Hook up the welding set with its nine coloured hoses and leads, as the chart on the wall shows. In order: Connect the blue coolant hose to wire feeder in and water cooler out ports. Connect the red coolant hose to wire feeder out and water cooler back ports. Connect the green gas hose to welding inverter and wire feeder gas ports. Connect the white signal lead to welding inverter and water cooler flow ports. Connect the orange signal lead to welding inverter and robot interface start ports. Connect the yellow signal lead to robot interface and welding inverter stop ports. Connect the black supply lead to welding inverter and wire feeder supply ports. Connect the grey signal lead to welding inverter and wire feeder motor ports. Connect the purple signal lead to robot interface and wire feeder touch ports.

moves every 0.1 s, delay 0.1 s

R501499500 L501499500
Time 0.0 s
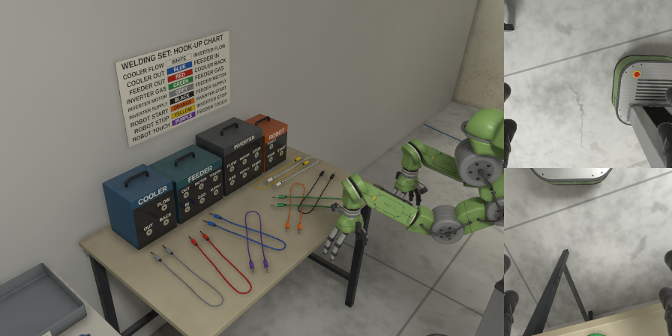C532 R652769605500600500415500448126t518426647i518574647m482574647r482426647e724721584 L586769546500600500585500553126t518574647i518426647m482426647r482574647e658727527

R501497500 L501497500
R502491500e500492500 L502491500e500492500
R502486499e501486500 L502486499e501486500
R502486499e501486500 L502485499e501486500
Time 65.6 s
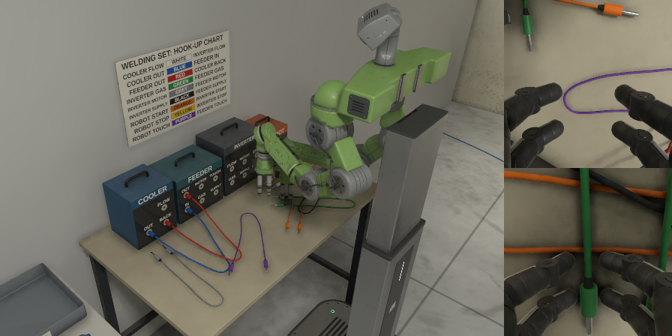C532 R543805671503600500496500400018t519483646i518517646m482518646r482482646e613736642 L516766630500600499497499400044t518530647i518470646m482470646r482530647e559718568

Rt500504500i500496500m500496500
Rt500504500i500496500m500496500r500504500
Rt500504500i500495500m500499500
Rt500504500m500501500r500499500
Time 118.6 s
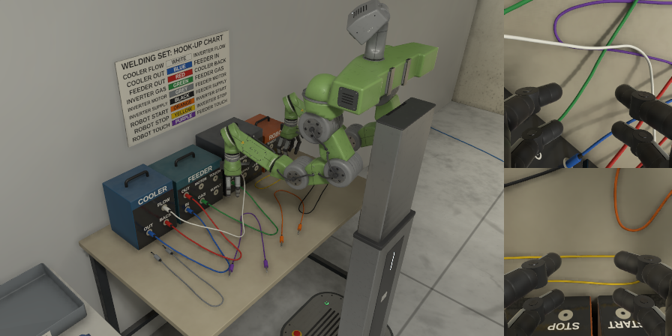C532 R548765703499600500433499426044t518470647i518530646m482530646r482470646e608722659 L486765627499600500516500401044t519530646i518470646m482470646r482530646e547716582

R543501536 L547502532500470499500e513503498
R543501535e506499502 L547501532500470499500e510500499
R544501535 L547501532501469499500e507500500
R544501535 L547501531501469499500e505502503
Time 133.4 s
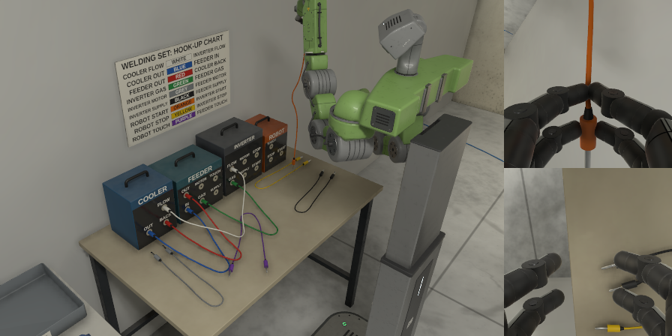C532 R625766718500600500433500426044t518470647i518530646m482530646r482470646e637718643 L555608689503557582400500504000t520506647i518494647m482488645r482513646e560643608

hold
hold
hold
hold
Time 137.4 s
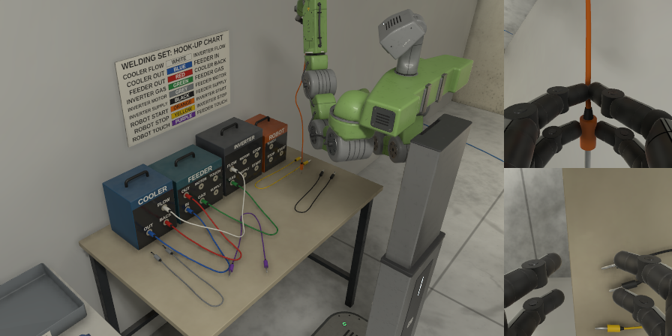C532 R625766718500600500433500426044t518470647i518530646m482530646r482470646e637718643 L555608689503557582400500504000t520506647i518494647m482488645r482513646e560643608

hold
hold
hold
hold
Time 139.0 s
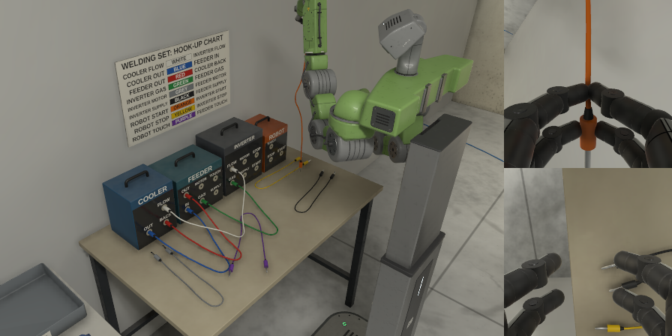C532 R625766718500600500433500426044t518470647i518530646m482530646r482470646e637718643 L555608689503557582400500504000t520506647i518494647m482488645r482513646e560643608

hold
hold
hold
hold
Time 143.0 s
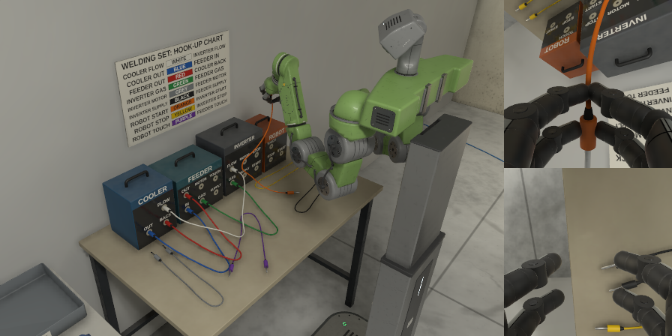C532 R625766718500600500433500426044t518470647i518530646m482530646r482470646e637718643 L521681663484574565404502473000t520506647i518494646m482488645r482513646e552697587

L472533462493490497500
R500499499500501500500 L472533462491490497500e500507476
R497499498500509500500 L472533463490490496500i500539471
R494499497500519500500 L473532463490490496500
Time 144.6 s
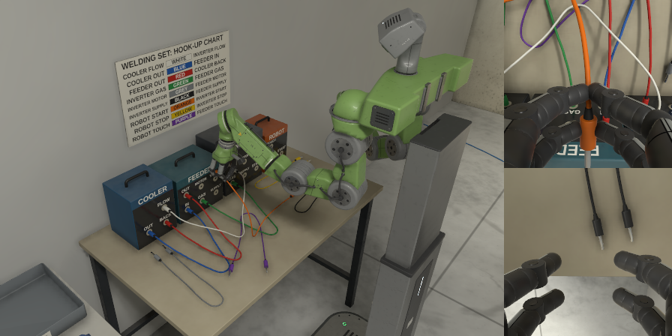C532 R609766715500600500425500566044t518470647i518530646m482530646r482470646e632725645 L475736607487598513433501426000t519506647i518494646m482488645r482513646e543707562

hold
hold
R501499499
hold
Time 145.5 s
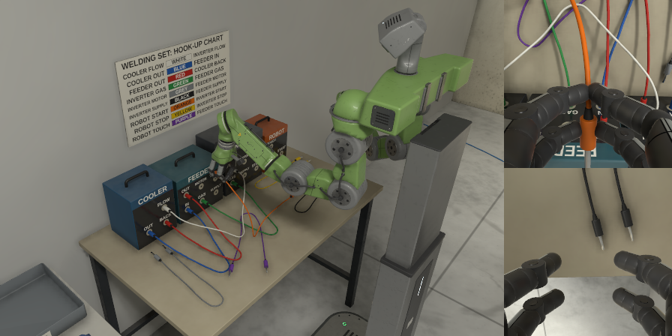C532 R609766715500600500425500566044t518470647i518530646m482530646r482470646e632726645 L475736607486598513433501426000t519506647i518494646m482488645r482513646e543708562

R481501485500501500500
R470502476500502500500
R462502470500503500500
R458503467500503500500
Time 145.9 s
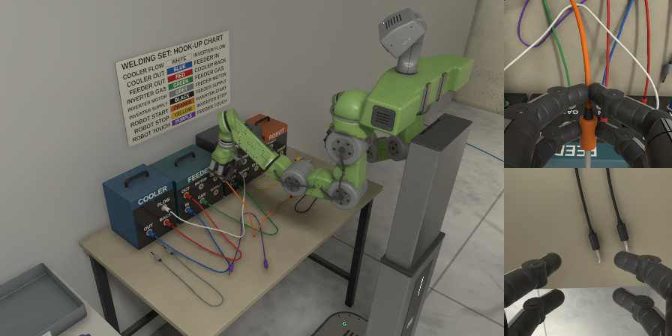C532 R601767710500600500426500567044t518470647i518530646m482530646r482470646e630727642 L475736607486598513433500425000t519506647i518494646m482488645r482513646e543708562

R457503467500502501500e491500488 Le499501501
R458503467500502501500e490500490
R458503467500503501500e489502492
R458503467500503501500
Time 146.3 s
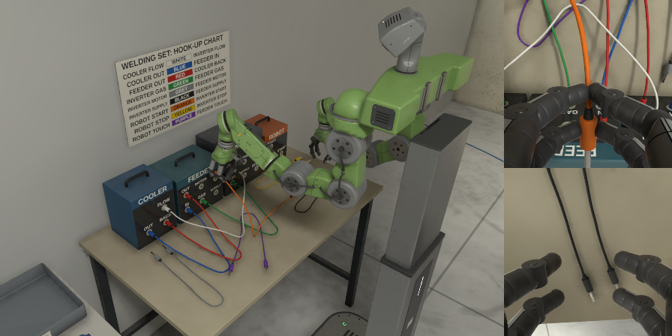C532 R583768696501600500429500570044t518470647i518530646m482530646r482470646e626728636 L475736607486598513433501426000t519506647i518494646m482488645r482513646e543708562

R458503467499503501500
R458504467499502501500
R458506468500502501500
R460513469500502501500
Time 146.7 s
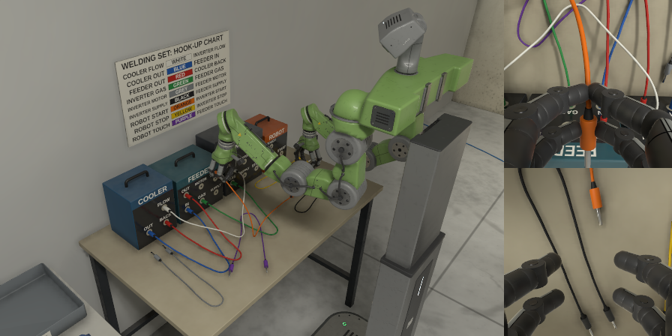C532 R564770682501600500432501573044t518470647i518530646m482530646r482470646e620730634 L475736607486598513433500425000t519506647i518494647m482488645r482513646e543708562

R463521471499502501500
R468530475499502501500
R473535479500502502500
R482531485
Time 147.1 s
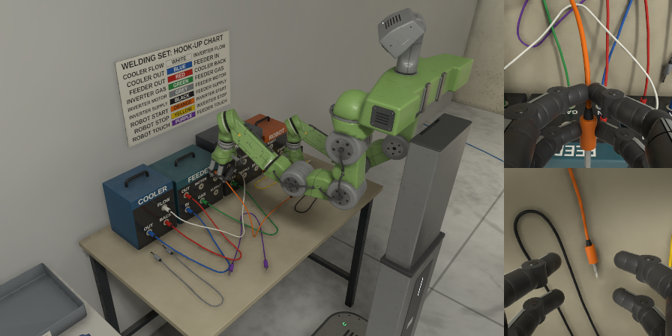C532 R547779670502600500434501575044t518470647i518530646m482530646r482470646e612733633 L475736607486598513433501425000t519506647i518494647m482488645r482513646e543708562

R489522491500501502500
R496511496
R500503500
hold
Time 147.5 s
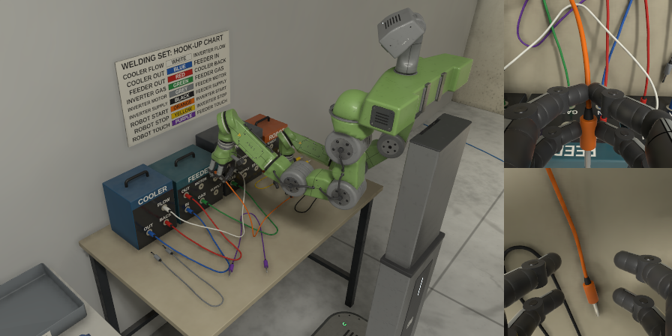C532 R541789665501600500436500577044t518470647i518530646m482530646r482470646e610735631 L475736607486598513433501426000t519506647i518494647m482488645r482513646e543708562

hold
R509509505499493501500t500503500i500498500m500498500r500502500
R516519511499486501500t500505500i500495500m500495500r500505500
R519526512499484502500t500505500
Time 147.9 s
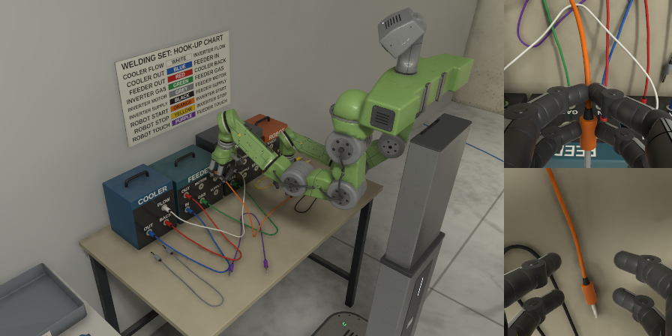C532 R542791666500600499433500574044t518471647i518530646m482530646r482470646e611735631 L475736607486598513433501426000t519506647i518494647m482488645r482513646e543708562

R517527511498486502500t500505500i500495500m500496500r500505500
R511525507499491501500t500504500i500496500m500496500r500505500
R504520503t500504499i500495499m500495499r500505499
R501512500t500513495i500482494m500481494r500518494
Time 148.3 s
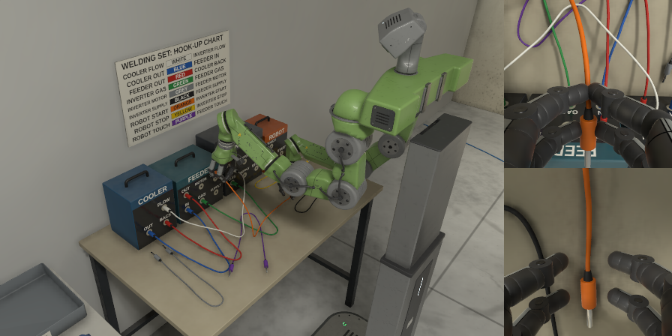C532 R548802671498600497419500559032t518477647i518524646m482525646r482476646e615738632 L475736607486598513433501426000t519506647i518494647m482488645r482513646e543708562

R500503499t500505500i500497500m500497500r500503500
Ri500498502m500499502r500501502
Rt500499502i500502503m500507503r500493503
Rt500502501i500498501m500505502
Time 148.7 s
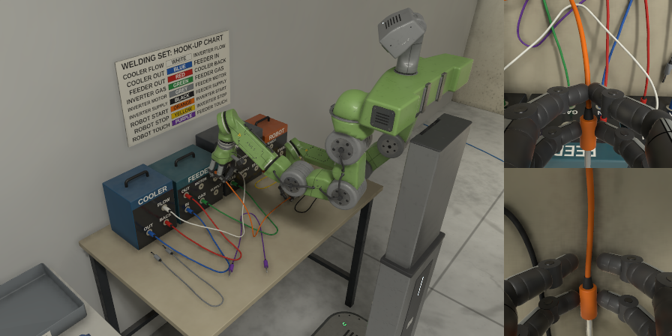C532 R548805671498600497419500559016t518485646i518517645m482516645r482484644e615738632 L475736607486598513433501426000t519506647i518494647m482488645r482513646e543708562

Rt500504500i500496500
Rt500504500i500496500
Rt500504500i500496500
Rt500504500i500496500
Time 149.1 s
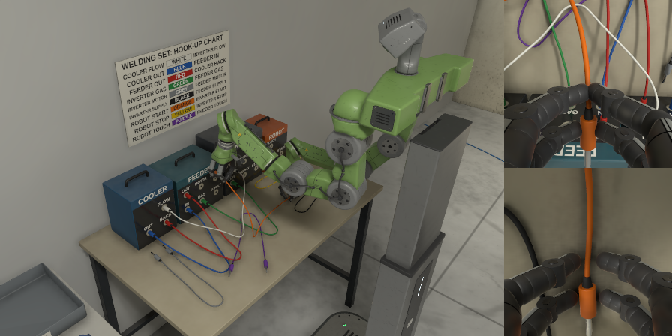C532 R548805671498600498419500559011t518487646i518514646m482517645r482482645e615738632 L475736607486598513433501426000t519506647i518494647m482488645r482513646e542708562

Rt500504500i500496500
Rt500504500i500496500
Rt500504500i500496500
Rt500505500i500495500
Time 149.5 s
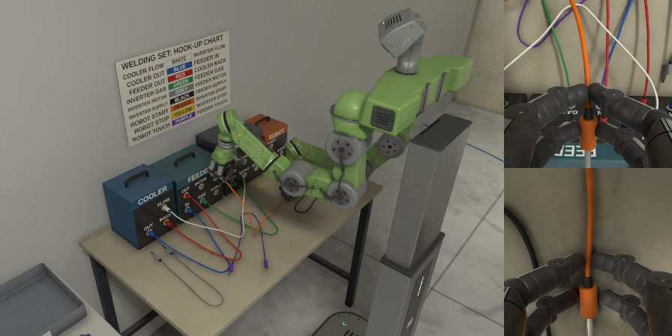C532 R548805671498600498419500559004t518491646i518511647m482518645r482482645e615738632 L475736607486598513433501426000t519506647i518494647m482488645r482513646e542708562

Rt500505500
Rt500506500i500494500
Rt500508496i500488495m500491497r500509498
Rt500519489i500472485m500474489r500526490
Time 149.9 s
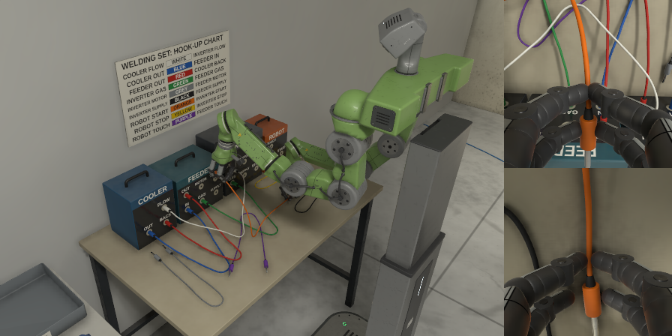C532 R548804671498600497419500559002t518493648i518511648m482520646r482479646e615738632 L475736607486598513433501426000t519506647i518494647m482488645r482513646e542708562

Rt500529481i500459472m500461479r500538479
Rt500531480i500458470m500466480r500534480
R502501500
R502493500i500459471
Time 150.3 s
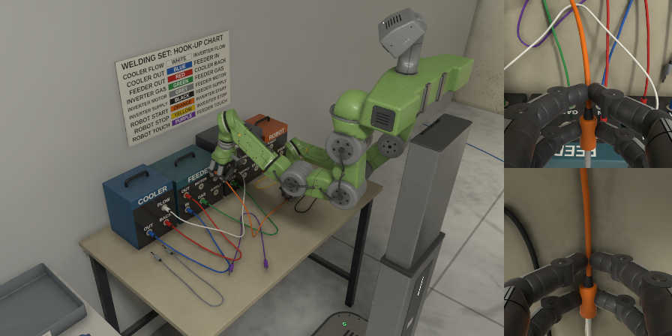C532 R548805671498600497419500559000t518493647i518509647m482512644r482487644e615738632 L475736607486598513433501426000t519506647i518494647m482488645r482513646e542708562

R502482500501500499500 L503500499
R501471500502499499500 L511505496498500498500
R503466499502497499500 L522511493497500497500
R506460501502492499500 L533518490496500496500
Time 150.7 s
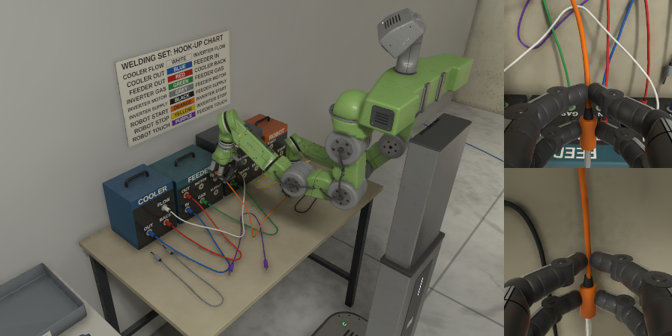C532 R548798671499600498419500558000t518493647i518509647m482512644r482487644e616737632 L476737606487598512433501425000t519506647i518494647m482488645r482513646e544709562

R510458502501488499500 L540522488495500494500
R513456504500483499500 L542524487495500493500
R516456506500479499500 L541524487495500494500
R519458508500474499500 L534520489495500495500
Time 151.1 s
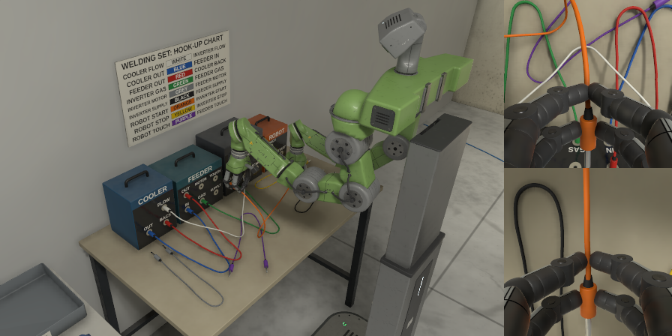C532 R552781672499600500410499544000t518493647i518509647m482512644r482487644e616734631 L492746601495600506433501425000t519506647i518494647m482488645r482513646e554712557

R522462508500469499500 L524515492496500496500
R524469509500465499500 L513508496
R525476509500464499500 L505502498
R525480509500464499500 L501500499500500499500
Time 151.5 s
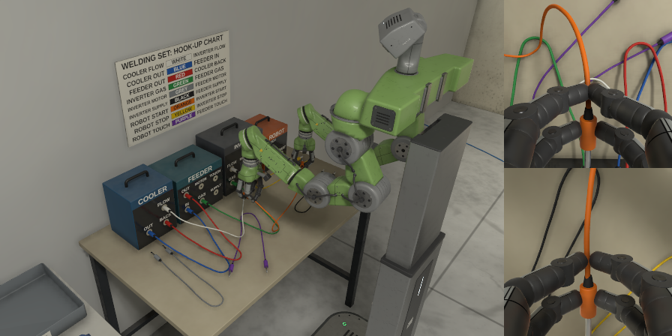C532 R561765675499600500400499501000t518493647i518509647m482512644r482487644e620727632 L502753597499600500433500425000t519506647i518494647m482488645r482513646e561713553

R525482509500464499500
R525483509500464499500
R525485508500466499500
R521488506501472499500
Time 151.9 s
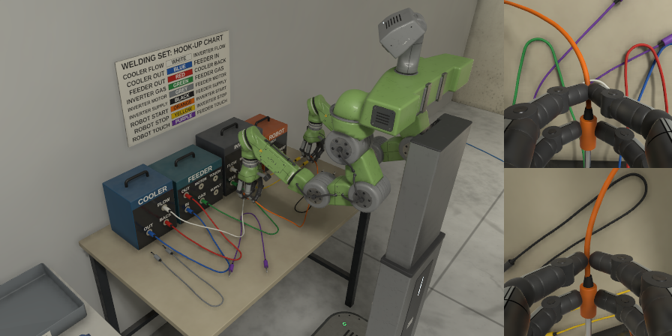C532 R571757679499600500414499450000t518493647i518509647m482512644r482487644e626719630 L502753597500600500433500425000t519506647i518494647m482488645r482513646e561713553

R515491504501480499500
R508494502500489499500e503488499 Le499501500
R502498501e501493500
R500500500e500498500
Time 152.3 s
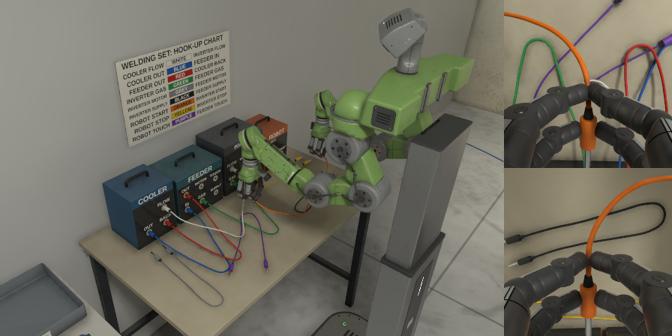C532 R578753681500600500433499425000t518493647i518509647m482512644r482487644e629714629 L503753597500600500433500425000t519506647i518494647m482488645r482513646e561713553

hold
hold
hold
hold
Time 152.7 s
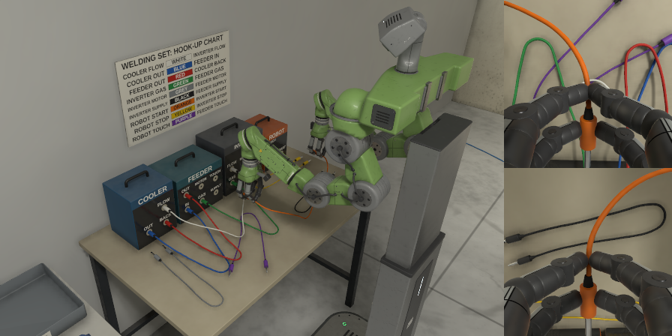C532 R578753681500600500434500425000t518493647i518509647m482512644r482487644e629713629 L502753597500600500433500425000t519505647i518494647m482488645r482513646e561713553

hold
L501499500
hold
hold
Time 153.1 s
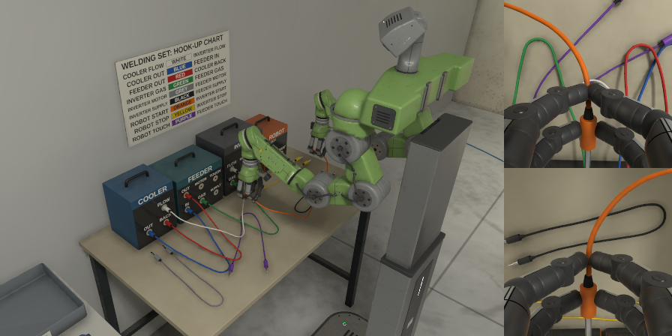C532 R578753681500600500434500425000t518493647i518509647m482512644r482487644e629713629 L502753597500600500434500425000t519505647i518494647m482488645r482513646e561713553

hold
hold
hold
hold
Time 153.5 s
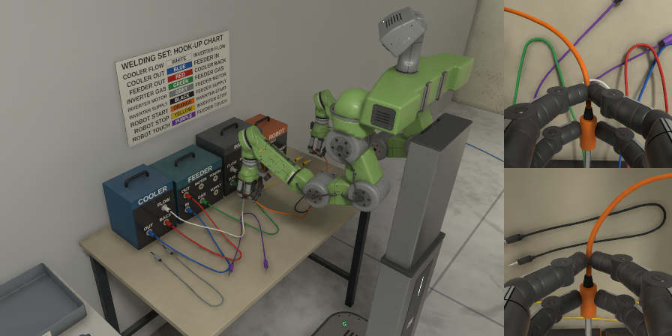C532 R578753681500600500434500425000t518493647i518509647m482512644r482487644e629713629 L502753597500600500433500425000t519505647i518494647m482488645r482513646e561713553

hold
hold
hold
hold
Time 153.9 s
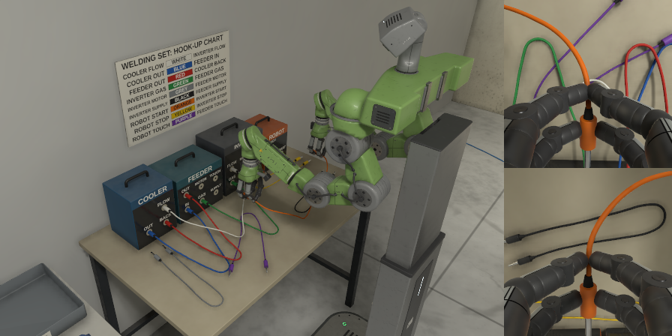C532 R578753681500600500434500425000t518493647i518509647m482512644r482487644e629713629 L502753597500600500433500425000t519505646i518494647m482488645r482513646e561713553

hold
B502499500
B504498500
B506498500
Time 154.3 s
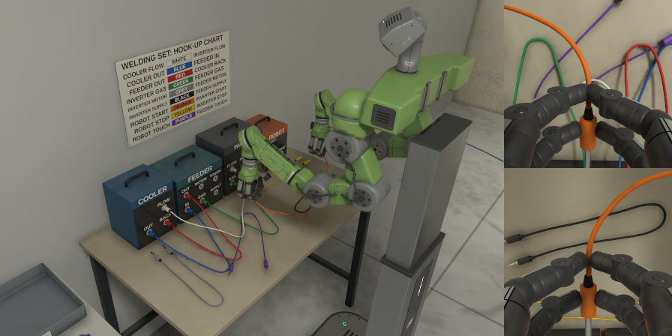C532 R578753682500600500434500425000t518493647i518509647m482512644r482487644e629713629 L502753597500600500433500425000t519504646i518494647m482488645r482513646e561713553

B507498500
B507497500
B508496500
B509496500
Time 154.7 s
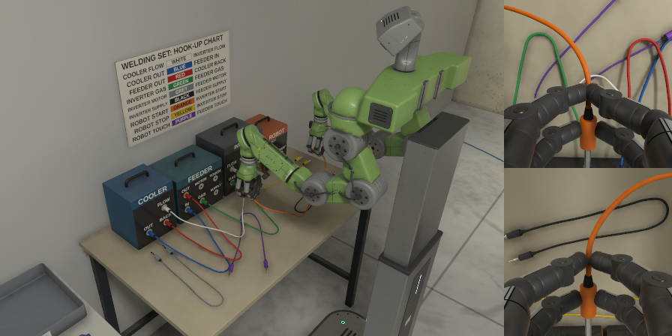C532 R576753684500600500434500425000t518493647i518509647m482512644r482487644e627713632 L501753600500600500433500425000t519504646i518494647m482488645r482513646e560713556

B510497500
B509497500
B509496500
B509496500
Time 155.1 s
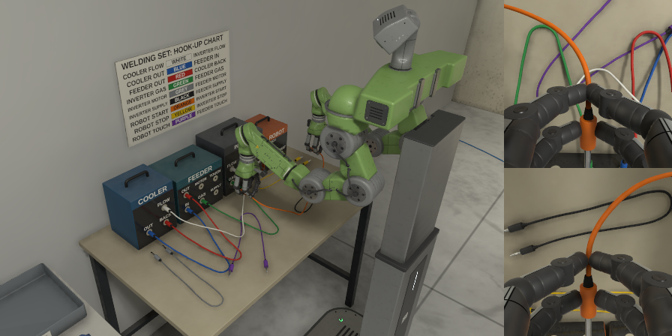C532 R575753688500600500434500425000t518493647i518509647m482512644r482487644e626713635 L499753604500600500433500425000t519504646i518494647m482488645r482513646e558713560

B509496500
B509497500
B508497500
B507497500
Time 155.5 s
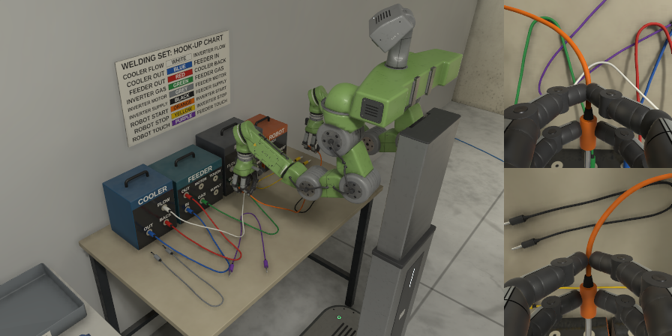C532 R573753692500600500434500425000t518493647i518509647m482512644r482487644e624713639 L497753608500600500433500425000t519504646i518494647m482488645r482513646e556713563

B505498500
B504499500
hold
hold
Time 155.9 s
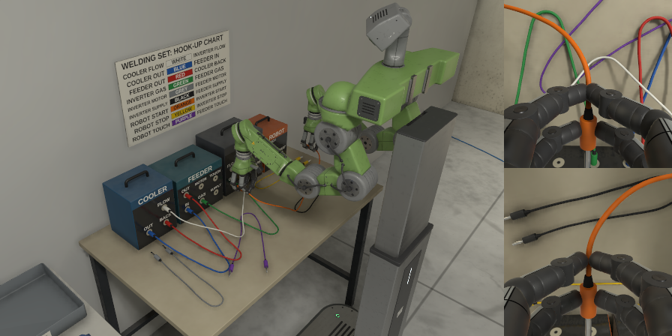C532 R571753694500600500434500425000t518493647i518509647m482512644r482487644e623713641 L496753610500600500433500425000t519504646i518494647m482488645r482513646e555713566

B501499500
B502499500
B503499501
B504498500
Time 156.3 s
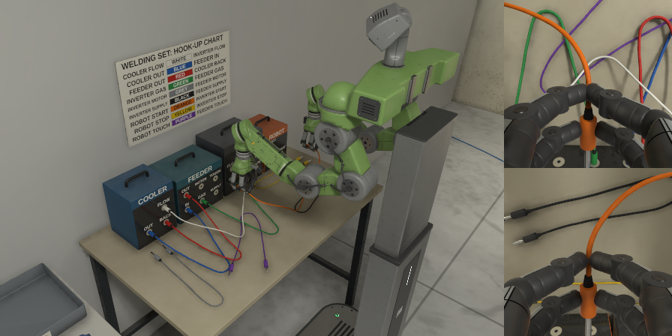C532 R571753694500600500434500425000t518493647i518509647m482512644r482487644e622713642 L496753610500600500433500425000t519504646i518494647m482488645r482513646e554713566

B506498500
B507497500
B507497500
B508497500
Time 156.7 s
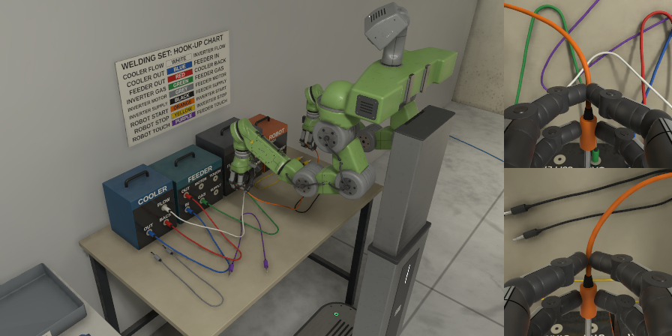C532 R570753697500600500434500425000t518493647i518509647m482512644r482487644e621713644 L495753613500600500434500425000t519504646i518494647m482488645r482513646e553713568

B509497500
B509496500
B510496500
B510496500
